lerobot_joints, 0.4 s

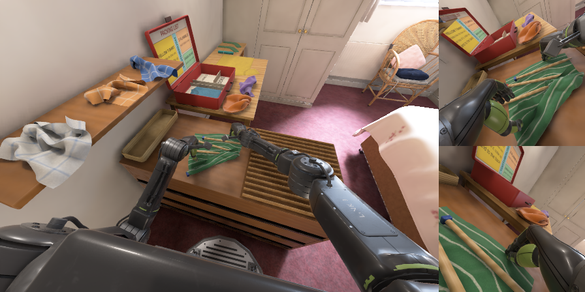R joints 65 -5 -98 31 24 -15 73, 688 68 707, 30 24 -93, 90 27 35, 0, tips 13 44 125, 21 50 125, 4 50 125, -13 47 121, -28 49 109. L joints 9 13 -10 119 1 -84 32, 479 207 772, 13 -10 -99, -96 -26 -10, 49, tips 15 -15 124, 21 -79 125, 4 -79 125, -12 -80 122, -27 -82 109. Torso joints 351. Base. Head 12 50. Camera 97 17 1315, 63 13 -77, 21 -98 0
{"right_j1.pos": 64.7, "right_j2.pos": -4.7, "right_j3.pos": -97.6, "right_j4.pos": 30.9, "right_j5.pos": 23.7, "right_j6.pos": -15.2, "right_j7.pos": 73.1, "right_grip.pos": 0, "right_thumb_x.pos": 13.4, "right_thumb_y.pos": 43.7, "right_thumb_z.pos": 124.8, "right_index_x.pos": 21.2, "right_index_y.pos": 49.8, "right_index_z.pos": 125.5, "right_middle_x.pos": 3.7, "right_middle_y.pos": 49.7, "right_middle_z.pos": 125.5, "right_ring_x.pos": -12.7, "right_ring_y.pos": 46.9, "right_ring_z.pos": 121.2, "right_little_x.pos": -28.0, "right_little_y.pos": 49.1, "right_little_z.pos": 108.9, "left_j1.pos": 8.8, "left_j2.pos": 13.3, "left_j3.pos": -10.4, "left_j4.pos": 118.5, "left_j5.pos": 0.8, "left_j6.pos": -83.7, "left_j7.pos": 31.7, "left_grip.pos": 51, "left_thumb_x.pos": 15.0, "left_thumb_y.pos": -14.7, "left_thumb_z.pos": 124.4, "left_index_x.pos": 21.2, "left_index_y.pos": -78.8, "left_index_z.pos": 125.3, "left_middle_x.pos": 4.0, "left_middle_y.pos": -79.2, "left_middle_z.pos": 125.4, "left_ring_x.pos": -12.3, "left_ring_y.pos": -79.8, "left_ring_z.pos": 121.5, "left_little_x.pos": -27.3, "left_little_y.pos": -81.7, "left_little_z.pos": 109.2, "t1.pos": 351.1, "forward.pos": 0.0, "left.pos": 0.0, "turn_left.pos": 0.0, "pan.pos": 11.9, "tilt.pos": 50.0}

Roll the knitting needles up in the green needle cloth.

{"right_j1.pos": 64.5, "right_j2.pos": -4.8, "right_j3.pos": -97.7, "right_j4.pos": 30.5, "right_j5.pos": 23.7, "right_j6.pos": -15.1, "right_j7.pos": 73.1, "right_grip.pos": 0, "right_thumb_x.pos": 16.5, "right_thumb_y.pos": 56.4, "right_thumb_z.pos": 120.6, "right_index_x.pos": 20.1, "right_index_y.pos": 41.1, "right_index_z.pos": 122.1, "right_middle_x.pos": 4.3, "right_middle_y.pos": 46.0, "right_middle_z.pos": 123.6, "right_ring_x.pos": -12.7, "right_ring_y.pos": 46.9, "right_ring_z.pos": 121.2, "right_little_x.pos": -27.9, "right_little_y.pos": 49.0, "right_little_z.pos": 108.9, "left_j1.pos": 10.2, "left_j2.pos": 11.8, "left_j3.pos": -19.1, "left_j4.pos": 117.9, "left_j5.pos": -6.3, "left_j6.pos": -86.6, "left_j7.pos": 44.4, "left_grip.pos": 49, "left_thumb_x.pos": 15.0, "left_thumb_y.pos": -15.7, "left_thumb_z.pos": 124.4, "left_index_x.pos": 21.3, "left_index_y.pos": -78.5, "left_index_z.pos": 125.3, "left_middle_x.pos": 4.0, "left_middle_y.pos": -78.9, "left_middle_z.pos": 125.4, "left_ring_x.pos": -12.4, "left_ring_y.pos": -78.9, "left_ring_z.pos": 121.5, "left_little_x.pos": -27.3, "left_little_y.pos": -80.7, "left_little_z.pos": 109.2, "t1.pos": 350.7, "forward.pos": 0.1, "left.pos": 0.0, "turn_left.pos": 0.0, "pan.pos": 11.8, "tilt.pos": 50.0}
